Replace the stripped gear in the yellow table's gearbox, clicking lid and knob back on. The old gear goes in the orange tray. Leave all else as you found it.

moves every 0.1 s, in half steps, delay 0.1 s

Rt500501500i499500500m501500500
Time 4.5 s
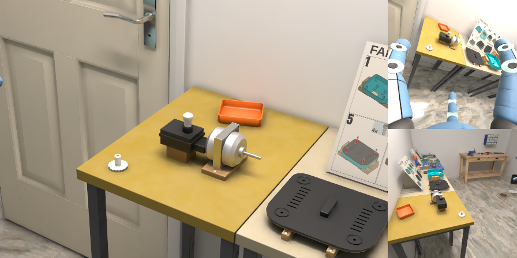C530 R418634483570527566569496428142t500418647i571541647m429541647e354565509

R508502507498500499500t500512500i490494500m510494500
R521504520494498498500
R540508538490496499500t500511499i491495499m509495499
R560512555483496501500t500507499i491495499m509495499
R572514568477496501500t500506500i490495500m510495500
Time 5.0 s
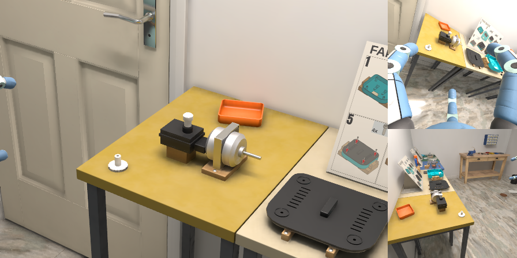C530 R425636489569530566571491430121t500431647i560534647m440534647e356564512

R577514572474494502500t500505500i490494500m510494500
R579514574473494506500t500506500i489494500m511494500
R579514574470492507500t500507500i490494500m510494500
R579514574470492509500t500508500i490494500m510494500
R579514574469492511500t500508500i490494500m510494500
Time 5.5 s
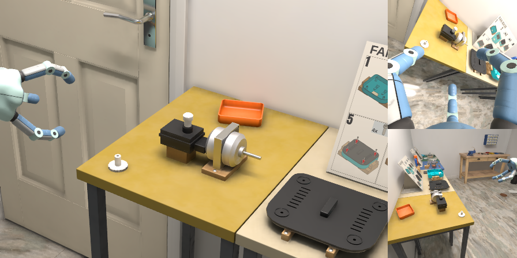C530 R446640510563549560576477439091t500441646i544526647m456526647e361559525

R579514574469490511500t500508500i490494500m510494500
R581512575468490513500t500509500i490494500m510494500
R577514572468490515500t500510500i490494500m510494500
R577514572468488515500t500512500i490494500m510494500
R576514571470488515500t500512500i489494500m511494500
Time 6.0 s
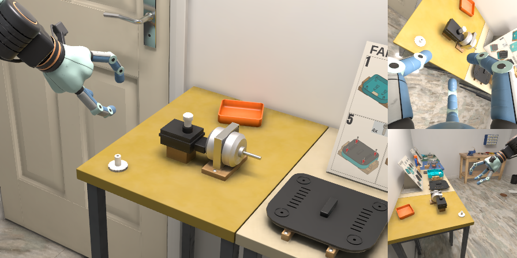C530 R466645530550572548585470456060t500455647i530517647m470517647e367558534

R574514569469488517500t500512500i495497500m504497500
R571512565469486517500t500512500i495497500m505497500
R570512567471486518500t500512500
R570516567473488518500t500507498i488493496m512493496
R571518565472486520500t500504500i499499500m501500500
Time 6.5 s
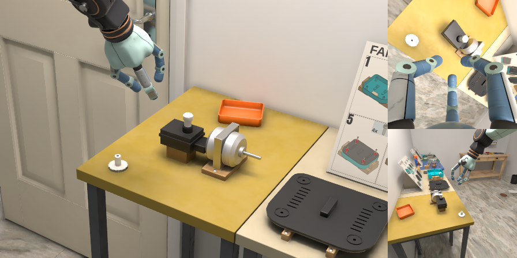C530 R486649548532590530594475475034t500474647i521512647m479512647e382564541

R566524562472486520500t500508497i490494495m510494495
R558530553474486521500t500501501i505503502m496503502
R543538542476486522500t500499501
R532546530476486522500
R521544520479488518500i503502501
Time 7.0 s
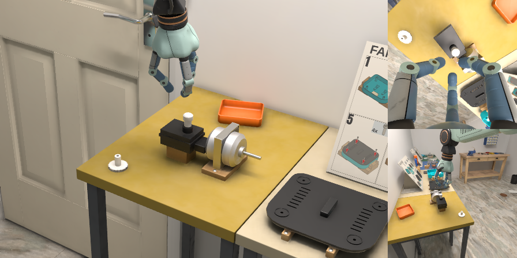C530 R500657562509599510599491493028t500477646i519511646m481511646e406583552

R510536509485492514500
R503522503491494508500m499500500
R500508500497498503500
hold
hold
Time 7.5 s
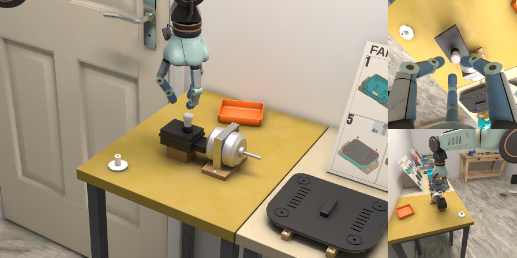C530 R502664564500600500600500499032t500476647i521512647m479512647e415598558

R502502501
R508516501
R515532501500498500500
R513542500
R506542500
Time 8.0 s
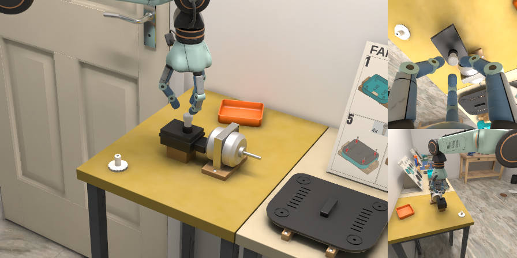C530 R504669564500600500600500500032t500476647i521512647m479512647e417601558

R501542498
R499534497
R500520500
hold
hold
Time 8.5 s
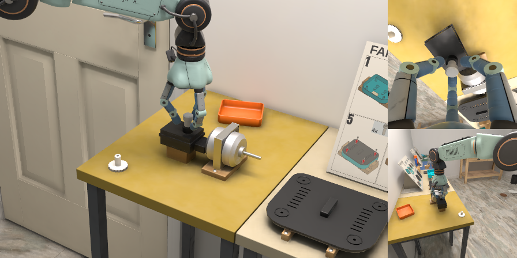C530 R504677564500600500600500500032t500476647i521512647m479512647e418604558

hold
Rt500505500i495497500m505497500
hold
Rt500505500i495497500m505497500
Rt500505500i495497500m505497500
Rt500505500i495497500m505497500
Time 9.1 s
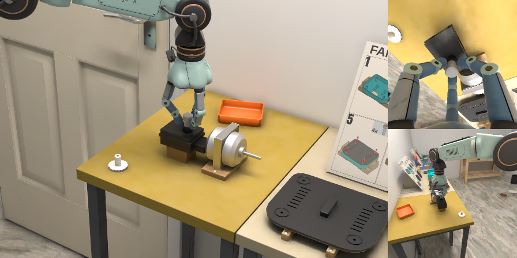C530 R504677564500600500600500500021t500481647i516509647m484509647e418604558

Rt500505500i495497500m505497500
Rt500501500i498499499m502499499
Rt500507497i491495495m509495495
Rt500513493i483490489m517490489
Rt500517490i478488485m522487485
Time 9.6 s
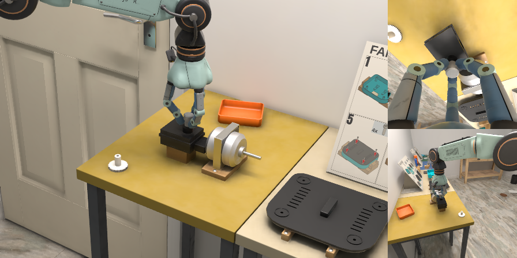C530 R504677564500600500600500500013t500485647i513507647m488507647e418604558

R500496500i480488486
R500490500m520489487
R500486500t500515492
R498490499
R500494500
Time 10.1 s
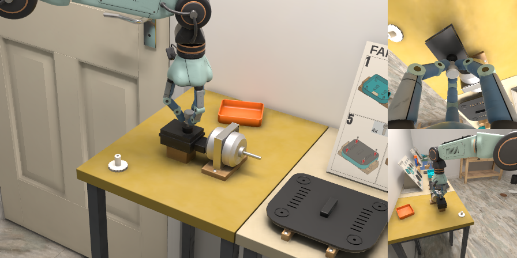C530 R504675564500600500600500500010t500487645i511507646m489507646e418603558

R500496500
R500496500i482490489m518486487
R500494500
R500494500i483495491m518483486
R500494500i484497492m517482486
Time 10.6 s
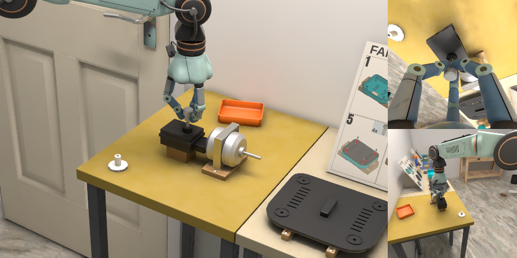C530 R504674564500600500600500500008t500487646i509502644m490510646e418603558

hold
R500498500i484498492m516481486
hold
hold
R496482494498500499500
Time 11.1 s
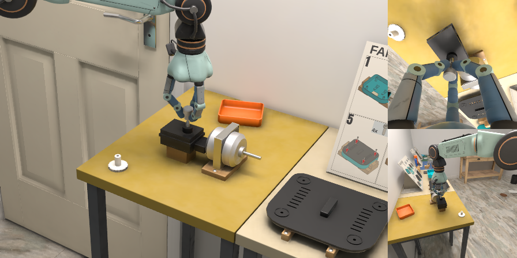C530 R504673564500600500600500500008t500487646i508504644m487508646e418603558

R490470486496500501500t500515491i487497493m519482485
R476502469493500502500
R466548451491500501500
R461570441491500501500
R458574442491500501500
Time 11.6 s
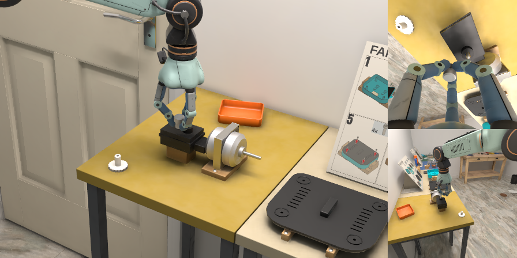C530 R499677555500600494600500500008t500487645i507505644m486507647e414596556

R461576445492500499500t499515492i489497494m520482484
R465578453492500499500
R476566469491502501500
R488554486
R497536495
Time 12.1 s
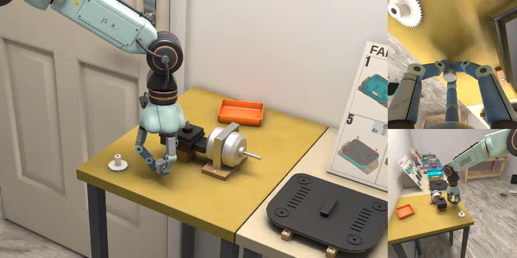C530 R490696543499599487600501499009t500487645i506505644m485507647e413594550

R501520498498500499500t499515492i490497495m522482483
R500508500
hold
Rt499515492i491497495
Rt499514492i491497496
R500500500t499515492i492497496
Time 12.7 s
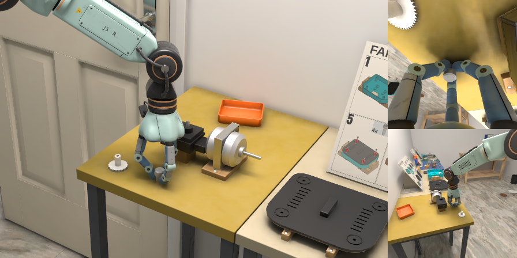C530 R490700543499599486600501499009t500487645i507505644m485507647e414596550

Rt498515492
Rt498515492
Rt498515492m523482482
Rt499512494i493498497m520485486
R500502500t499505498i497499499m509493495
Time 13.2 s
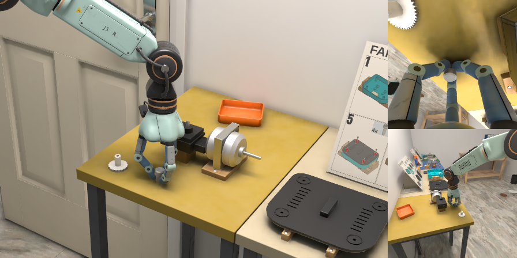C530 R490700543499599486600501499009t500487645i507505644m486507647e414596550

Rt500499500i501500500m499500500
Rt500497500i502502500m497501500
R500504500t500495500i504503500m496501500
Rt500490501i511506501m494503500
Rt500488502i514507502m494504500
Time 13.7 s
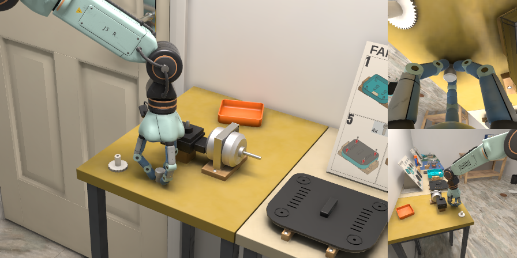C530 R490700543499599486600501499015t500484645i509506644m483509647e414596550

Rt500488502i516508503
R499502502t500490502i514507503m499501500
R499488502i513506503
R500470500t500499500i506503502m503499499
R500450500t500509497i491495497m510495496
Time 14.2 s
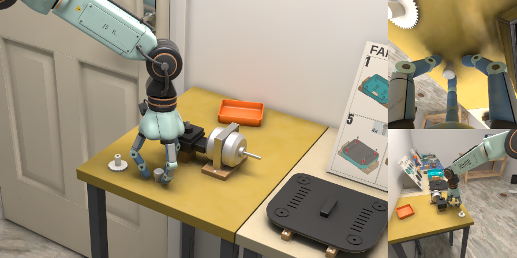C530 R490698543499599486600501499040t500470647i525514646m478512647e414596550

R500438500t500517494i479488492m517490491
R500454500t500504501i497498501m498501501
Rt500502500i498499500m501499500
Rt500494503i509505504m490506505
R500500500i505503502
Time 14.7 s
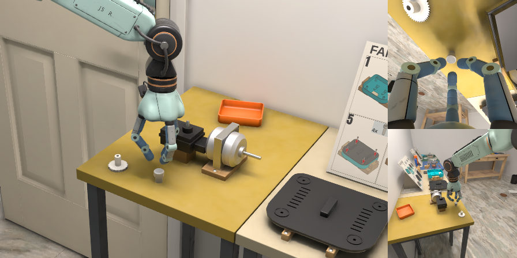C530 R490688543499599486600501499021t500479645i516509645m485508644e411591550

Rt500494501i507504502m492505502
R500482500t500484501i514508501m485509501
R500462500500502500500t500476500i521512500m478513500
R503446509504512499500t500480500
R510440522507524498500
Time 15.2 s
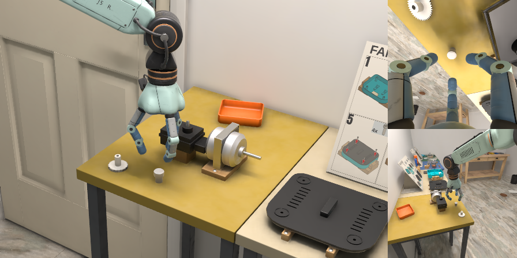C530 R490682543499599486600501497063t500459647i534519647m466520647e410589550

R520450542507530498500i505503500
R529468560507530498500
R533484572509532497500
R534492574509532497500
R528510562509532497500
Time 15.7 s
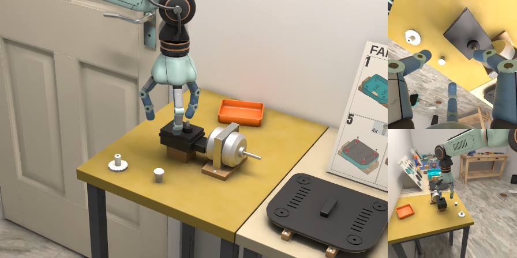C530 R497672558499600495595499469080t500452647i541524647m458524647e411591555

R519530544507530498500
R511540525505522497500
R505544510505514497500
R502540501
R501534498
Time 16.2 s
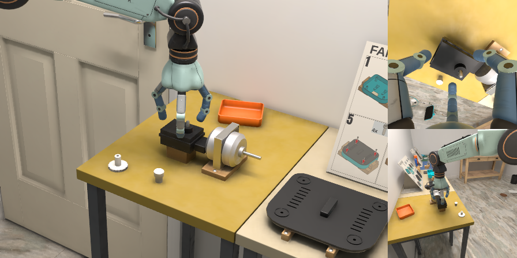C530 R500681567500600500586500450080t500452647i541524647m458524647e416599559

R500522500
hold
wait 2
Rt500504500i497498500m503498500
R497498501t500505500i496498500m504497500
Rt500505500i496498500m504497500
